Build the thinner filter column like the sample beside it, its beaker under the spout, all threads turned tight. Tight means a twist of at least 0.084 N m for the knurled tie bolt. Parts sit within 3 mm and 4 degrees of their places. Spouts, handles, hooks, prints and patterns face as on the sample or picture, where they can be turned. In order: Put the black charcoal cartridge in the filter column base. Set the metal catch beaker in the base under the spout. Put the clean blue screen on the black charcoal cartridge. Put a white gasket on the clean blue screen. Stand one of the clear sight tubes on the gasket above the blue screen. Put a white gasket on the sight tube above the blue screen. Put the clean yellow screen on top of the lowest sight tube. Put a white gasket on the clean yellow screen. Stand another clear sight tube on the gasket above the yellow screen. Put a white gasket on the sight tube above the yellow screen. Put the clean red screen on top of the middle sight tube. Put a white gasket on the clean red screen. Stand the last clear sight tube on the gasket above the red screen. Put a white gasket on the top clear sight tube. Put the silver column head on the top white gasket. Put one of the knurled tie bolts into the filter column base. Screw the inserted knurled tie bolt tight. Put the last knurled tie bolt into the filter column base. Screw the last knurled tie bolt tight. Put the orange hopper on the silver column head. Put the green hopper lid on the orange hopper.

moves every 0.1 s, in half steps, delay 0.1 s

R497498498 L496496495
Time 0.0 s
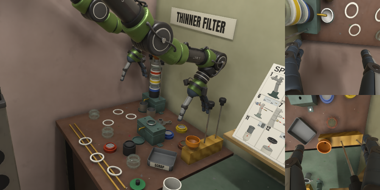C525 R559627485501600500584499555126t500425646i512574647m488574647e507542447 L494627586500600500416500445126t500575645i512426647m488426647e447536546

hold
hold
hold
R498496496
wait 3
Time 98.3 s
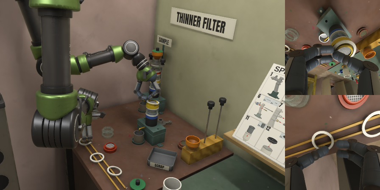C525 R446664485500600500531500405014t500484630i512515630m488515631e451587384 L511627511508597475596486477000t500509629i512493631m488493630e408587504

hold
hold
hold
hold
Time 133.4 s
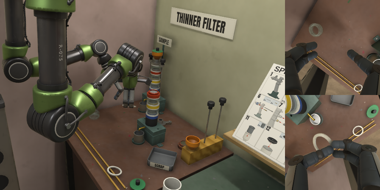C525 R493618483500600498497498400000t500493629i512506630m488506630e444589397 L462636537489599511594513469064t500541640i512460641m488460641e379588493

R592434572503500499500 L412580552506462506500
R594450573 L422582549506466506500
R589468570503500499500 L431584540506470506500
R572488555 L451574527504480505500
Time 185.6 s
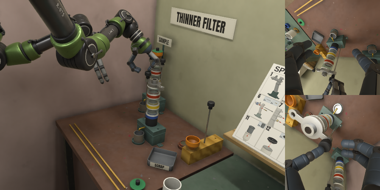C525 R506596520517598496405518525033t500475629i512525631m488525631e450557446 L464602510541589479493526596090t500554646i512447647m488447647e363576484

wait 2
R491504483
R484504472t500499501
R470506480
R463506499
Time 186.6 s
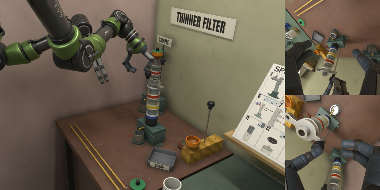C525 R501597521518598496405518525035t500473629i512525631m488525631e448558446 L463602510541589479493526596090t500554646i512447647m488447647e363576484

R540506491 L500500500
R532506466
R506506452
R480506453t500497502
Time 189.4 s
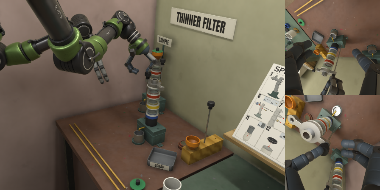C525 R503597518518598496405518525035t500473630i512525631m488525631e448560444 L463602510541589479493526596090t500554646i512447647m488447647e363576484

R519504535
R538504518
R541504490t500500501
R531504465
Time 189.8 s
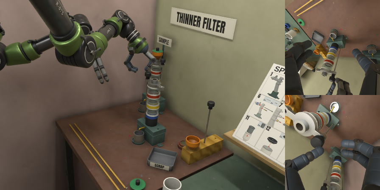C525 R504597524518598496405518525033t500474629i512525631m488525631e450556449 L463602511541589479493526596090t500554646i512447647m488447647e363576484

R505504454
R480504455
R462504475
R456504499t500498501
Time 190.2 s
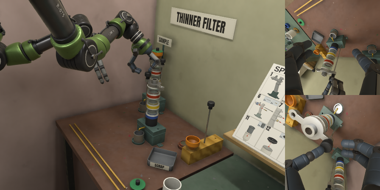C525 R506597519517598496405518525033t500474629i512525631m488525631e450559445 L464602511541589479493526596090t500554646i512447647m488447647e363576484

R470504526t500499501
R490504540
R519504535
R536504517t500501500
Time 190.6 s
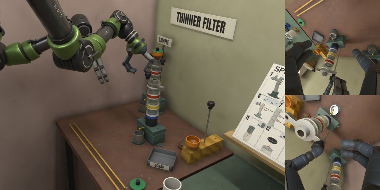C525 R501597521518598496405518525035t500473630i512525631m488525631e448558446 L463602510541589479493526596090t500554646i512447647m488447647e363576484

R541504490
R531504465
R506504455
R480504455t500498502
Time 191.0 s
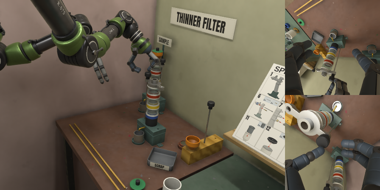C525 R507597521517598496405518525032t500476629i512525631m488525631e451557446 L463602511541589479493526596090t500554646i512447647m488447647e363576484

R462504475t500497502
R456504499
R468504525
R490504540t500502500
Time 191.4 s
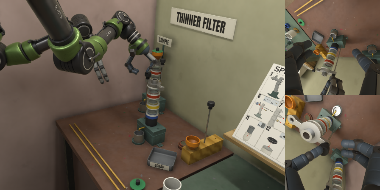C525 R502597518518598496405518525037t500471631i512525631m488525631e448559445 L463602510541589479493526596090t500554646i512447647m488447647e363576484

R516506535t500503499
R537506520t500503499
R540504491
R531504467
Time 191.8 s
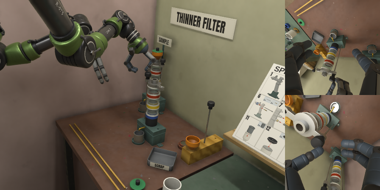C525 R505597524518598496405518525032t500475629i512525631m488525631e451555449 L463602511541589479493526596090t500554646i512447647m488447647e363576484

R505504454
R481504454
R462504475t500498502
R456504499t500498502
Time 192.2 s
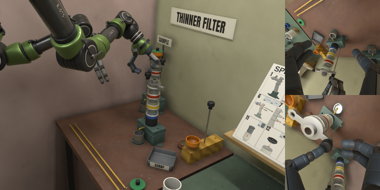C525 R506597519517598496405518525032t500475629i512525631m488525631e450559445 L464602511541589479493526596090t500554646i512447647m488447647e363576484

R468504525
R490506540
R516506535t500502500
R534506521t500502500
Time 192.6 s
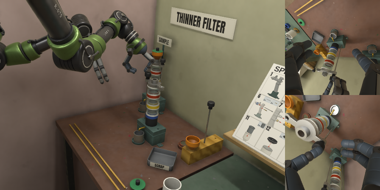C525 R502597522518598496405518525035t500472630i512525631m488525631e449557448 L463602510541589479494526596090t500554646i512447647m488447647e363576484

R532504494
R521504473
R507504469t500498501
hold
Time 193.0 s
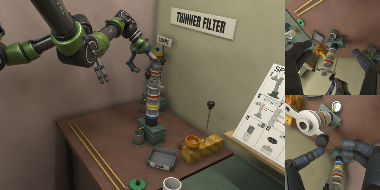C525 R506597523518598496405518525032t500476629i512525631m488525631e450556448 L463602511541589479493526596090t500554646i512447647m488447647e363576484

R499504486t500497501
hold
hold
Rt500497502
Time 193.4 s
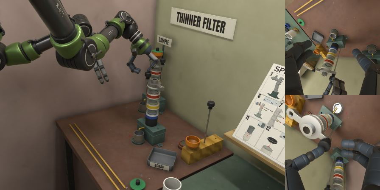C525 R506597520517598496405518525033t500475629i512525631m488525631e450558446 L463602511541589479493526596090t500554646i512447647m488447647e363576484

R501498494499498502500
R501490494500492504500
R505484491499482509500
R510482492502472513500t500499500
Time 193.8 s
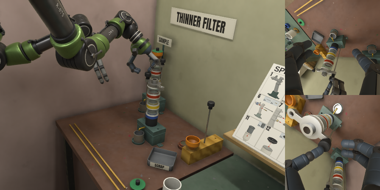C525 R506597520517598496404517523035t500473630i512525631m488525631e450558446 L463602511541589479493526596090t500554646i512447647m488447647e363576484

R514486492502464515500t500501499
R516490493501460517500
R520492494501458517500
R520494494501458517500
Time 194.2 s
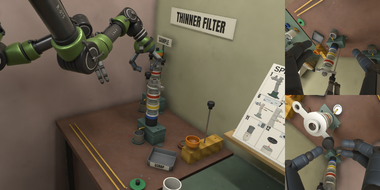C525 R508595519509600499401509505035t500473630i512525631m488525631e452559443 L463602511541589479493526596090t500554646i512447647m488447647e363576484

R518498494501466514500t500501500
R509502496
R504510498
R498518499
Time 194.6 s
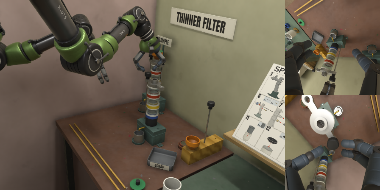C525 R511595519501600500401501485034t500474630i512525631m488525631e455560441 L464602511541589479493526596090t500554646i512447647m488447647e363576484

R498524496
R498526496
R499524497
hold
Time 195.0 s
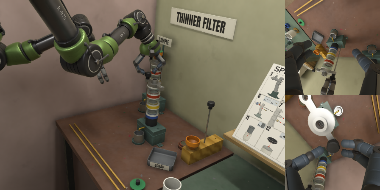C525 R511598519500600500401500484034t500474630i512525631m488525631e455560440 L463602511541589479493526596090t500554646i512447647m488447647e363576484

hold
hold
hold
Rt500505500i500496500m500496500
Ri500495500m500495500
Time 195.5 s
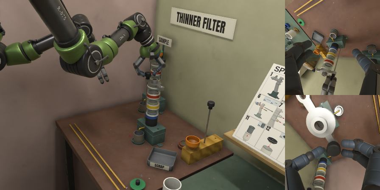C525 R511600519500600500401500484034t500474630i512525631m488525631e455560440 L464602511541589479493526596090t500554646i512447647m488447647e363576484

Rt500505500i500495500m500495500
Rt500505500i500495500m500495500
Rt500505500i500495500m500495500
Rt500500499i500498500m500500499
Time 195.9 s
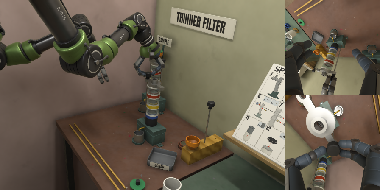C525 R511600519500600500401500484023t500480630i512520631m488520631e455560440 L463602511541589479493526596090t500554646i512447647m488447647e363576484

Rt500504497i500498498m500497498
Rt500508495i500495497m500495497
R499498497500502500500t500510494i500493496m500492496
R499498497500514500500t500509495i500493497m500493497
R499498497500528500500m500492497
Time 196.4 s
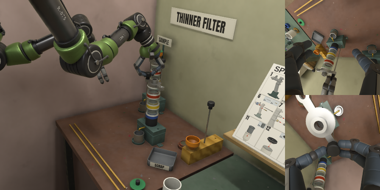C525 R511600519500600500401500484020t500481629i512519630m488519630e455560440 L464602511541589479493526596090t500554646i512447647m488447647e363576484

R499498497501540498500
R499498497501544498500
R499498497501546498500
R499498497500546500500
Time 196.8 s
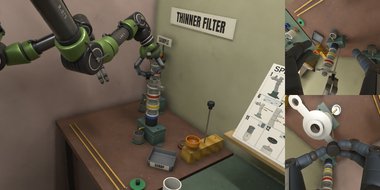C525 R511600519500600500400500503020t500482629i512518630m488519630e455559442 L463602511541589479493526596090t500554646i512447647m488447647e363576484

R499498497500546500500
R499498497500546500500
R499496497500546500500
R499498497500546500500
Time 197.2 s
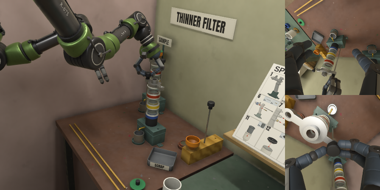C525 R511600519500600500405500532020t500482629i512518630m488519630e457555447 L463602511541589479493526596090t500554646i512447647m488447647e363576484

R499496497500548500500
R499496497501546498500
R499496497499534497500
hold
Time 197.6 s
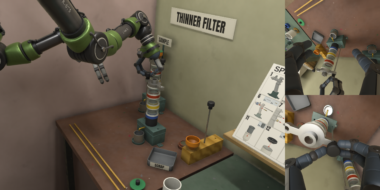C525 R511600518500600500415499553020t500482628i512518630m488519631e458552450 L463602510541589479493526596090t500554646i512447647m488447647e363576484

hold
hold
hold
Rt500504498i500497498m500495498
Rt500499500i500499500m500499500
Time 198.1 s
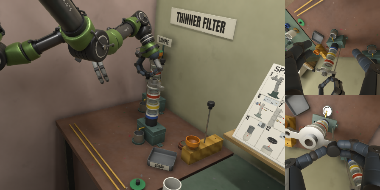C525 R510600518500600500420500559020t500481629i512518630m488520631e459551451 L463602510541589479493526596090t500554646i512447647m488447647e363576484

Rt500498500i500502500m500501500
Rt500497500i500503500m500503500
Rt500497500i500504500m500504500
Rt500495500i500506500m500504500
R499500497
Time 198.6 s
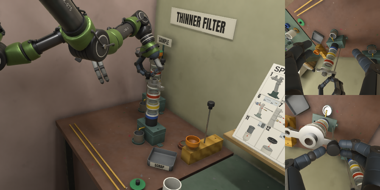C525 R511600519501600500420501560027t500478629i512521631m488523631e459551451 L464602511541589479493526596090t500554646i512447647m488447647e363576484

hold
Rt500499501
hold
R499488497
R499472497
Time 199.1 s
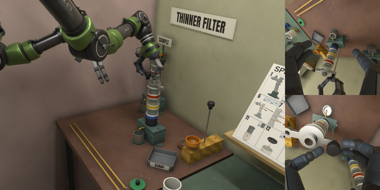C525 R511600518501600500420501560034t500474630i512525631m488525631e459551451 L463602511541589479493526596090t500554646i512447647m488447647e363576484

R499458497
R498452496
R497458498
hold
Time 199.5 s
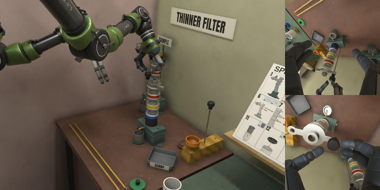C525 R511595518501600500420501560034t500474630i512525631m488525631e459551451 L464602511541589479493526596090t500554646i512447647m488447647e363576484

R499488497
hold
hold
hold
